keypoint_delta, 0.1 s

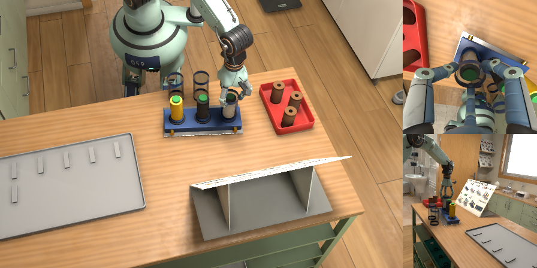R 110 1129 925, 0 100 0, -100 0 5, 51, tips 0 -33 146, 31 14 146, -27 18 146. Base. Camera 1276, 1 83 56, 100 -1 0

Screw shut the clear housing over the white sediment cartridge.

R500500500485500502514500498t500525489i465487484m529479483 B500500500
